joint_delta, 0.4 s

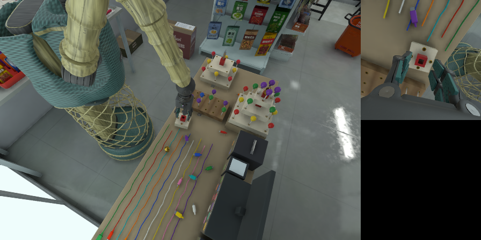R joints 152 13 -10 131 -20 -20 -64, 535 -341 910, 0 0 -100, -93 37 0, 53. Torso joints 602. Base. Camera 456 -845 1704, 6 51 -86, 100 -9 2

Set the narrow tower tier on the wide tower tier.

R462498501498499536508500 B500500500
